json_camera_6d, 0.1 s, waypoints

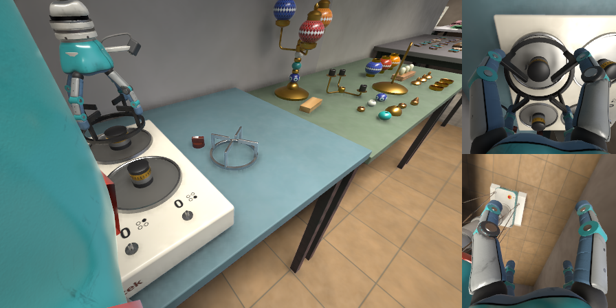R 407 137 -190, 1 78 62, 15 61 -78, 126, tips 0 -73 123, 72 0 123, 0 72 123, -72 0 123. L -263 -97 422, 0 80 60, 99 7 -9, 123, tips 0 70 123, 68 0 123, 0 -67 124, -68 0 123. Base. Head 52 38. Camera 340, 0 -79 -61
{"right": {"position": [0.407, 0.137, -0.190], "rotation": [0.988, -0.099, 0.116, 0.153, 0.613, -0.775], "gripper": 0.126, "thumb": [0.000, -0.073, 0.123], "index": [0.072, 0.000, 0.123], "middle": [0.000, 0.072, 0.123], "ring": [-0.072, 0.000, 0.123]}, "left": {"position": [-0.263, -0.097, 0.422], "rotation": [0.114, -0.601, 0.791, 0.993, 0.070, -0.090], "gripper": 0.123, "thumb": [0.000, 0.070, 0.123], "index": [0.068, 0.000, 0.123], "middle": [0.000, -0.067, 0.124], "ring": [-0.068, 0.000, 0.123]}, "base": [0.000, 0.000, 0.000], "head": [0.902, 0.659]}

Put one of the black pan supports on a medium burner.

{"right": {"position": [0.407, 0.136, -0.190], "rotation": [0.988, -0.099, 0.116, 0.152, 0.613, -0.775], "gripper": 0.126, "thumb": [0.000, -0.073, 0.123], "index": [0.072, 0.000, 0.123], "middle": [0.000, 0.072, 0.123], "ring": [-0.072, 0.000, 0.123]}, "left": {"position": [-0.263, -0.073, 0.441], "rotation": [0.113, -0.606, 0.787, 0.994, 0.071, -0.088], "gripper": 0.109, "thumb": [0.000, 0.035, 0.126], "index": [0.009, 0.004, 0.118], "middle": [-0.002, -0.008, 0.118], "ring": [-0.007, 0.004, 0.117]}, "base": [0.000, 0.000, 0.000], "head": [0.885, 0.652]}
